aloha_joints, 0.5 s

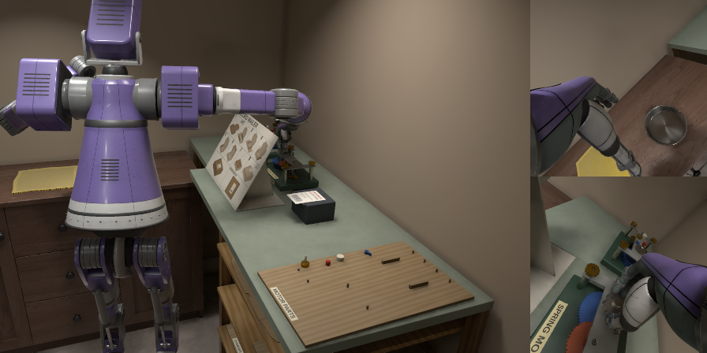R joints 83 83 -88 69 118 -38 -40, 455 -566 116, 3 -1 -100, 98 18 3, 33, tips 15 21 124, 24 69 126, 6 70 126, -10 43 56. L joints 68 42 -40 117 44 -99 47, 496 175 245, 0 0 -100, -100 0 0, 96, tips 15 12 123, 21 -106 124, 4 -106 125, -13 -107 122. Torso joints 514. Base. Camera -1258 -285 725, 91 -11 -39, -10 -99 4
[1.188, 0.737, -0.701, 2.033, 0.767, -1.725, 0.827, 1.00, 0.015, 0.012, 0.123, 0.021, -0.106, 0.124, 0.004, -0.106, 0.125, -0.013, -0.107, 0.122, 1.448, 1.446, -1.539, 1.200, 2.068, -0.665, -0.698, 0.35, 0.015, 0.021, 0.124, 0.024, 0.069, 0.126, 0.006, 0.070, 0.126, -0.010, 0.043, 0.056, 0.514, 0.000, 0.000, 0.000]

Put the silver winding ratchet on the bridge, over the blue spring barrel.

[1.189, 0.735, -0.702, 2.032, 0.766, -1.726, 0.827, 1.00, 0.015, 0.012, 0.123, 0.021, -0.106, 0.124, 0.004, -0.106, 0.125, -0.013, -0.107, 0.122, 1.430, 1.434, -1.538, 1.182, 2.090, -0.653, -0.719, 0.19, 0.016, 0.036, 0.121, 0.023, 0.061, 0.124, 0.006, 0.064, 0.124, -0.010, 0.043, 0.056, 0.514, 0.000, 0.000, 0.000]
